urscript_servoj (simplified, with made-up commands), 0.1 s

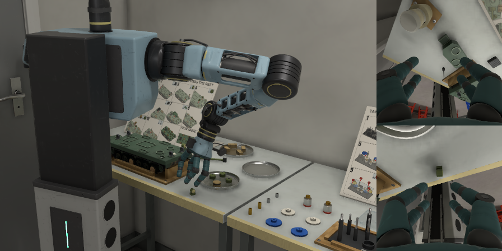R joints 74 84 -121 139 -101 59 1, 171 -217 841, -34 28 -90, -64 -77 0, 38, tips 19 -27 131, 19 27 131, -19 27 131, -19 -27 131. L joints 72 50 -81 77 -90 92 -41, 493 298 910, -23 -9 -97, 38 -93 0, 70, tips 19 43 131, 19 -43 131, -19 -43 131, -19 42 131. Torso joints 737. Base. Camera -1081 -774 1449, 87 39 -30, 41 -91 0
right: servoj([1.2868, 1.4732, -2.1177, 2.4259, -1.7609, 1.0274, 0.0088])
right: rq_move(168)
right: set_thumb([0.019, -0.027, 0.131])
right: set_index([0.019, 0.027, 0.131])
right: set_middle([-0.019, 0.027, 0.131])
right: set_ring([-0.019, -0.027, 0.131])
left: servoj([1.2543, 0.8721, -1.4098, 1.3436, -1.5696, 1.6069, -0.7236])
left: rq_move(96)
left: set_thumb([0.019, 0.043, 0.131])
left: set_index([0.019, -0.043, 0.131])
left: set_middle([-0.019, -0.043, 0.131])
left: set_ring([-0.019, 0.042, 0.131])
set_torso([0.737])
set_base([0.000, 0.000, 0.0000])

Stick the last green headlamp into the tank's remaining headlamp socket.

right: servoj([1.2824, 1.4710, -2.1206, 2.4207, -1.7661, 1.0204, 0.0018])
right: rq_move(180)
right: set_thumb([0.019, -0.021, 0.131])
right: set_index([0.019, 0.021, 0.131])
right: set_middle([-0.019, 0.021, 0.131])
right: set_ring([-0.019, -0.021, 0.131])
left: rq_move(95)
left: set_ring([-0.019, 0.043, 0.131])
